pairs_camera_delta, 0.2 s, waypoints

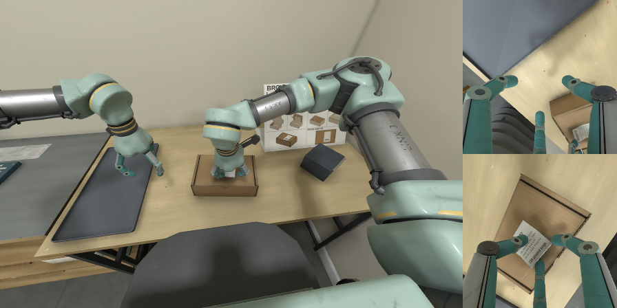R 1 52 533, 8 47 88, -2 88 -47, 49, tips 0 -30 146, 26 15 146, -31 18 146. L -271 42 505, 0 70 72, -3 -72 70, 81, tips 0 49 147, 42 -24 147, -42 -24 146. Base. Camera 531, 0 -70 -72

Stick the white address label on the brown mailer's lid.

R: position x=+1 y=-16 z=+20 rotation rx=-9.6 ry=-2.5 rz=+1.0 grip=-2 thumb thumb_x=+0 thumb_y=+0 thumb_z=+0 index index_x=+0 index_y=+0 index_z=+0 middle middle_x=+3 middle_y=-2 middle_z=+0 | L: position x=+0 y=+0 z=+0 rotation rx=+0.0 ry=-0.1 rz=+0.1 grip=+1 thumb thumb_x=+0 thumb_y=+0 thumb_z=+0 index index_x=+0 index_y=+0 index_z=+0 middle middle_x=+0 middle_y=+0 middle_z=+0 | base forward=+0 left=+0 turn_left=+0.0
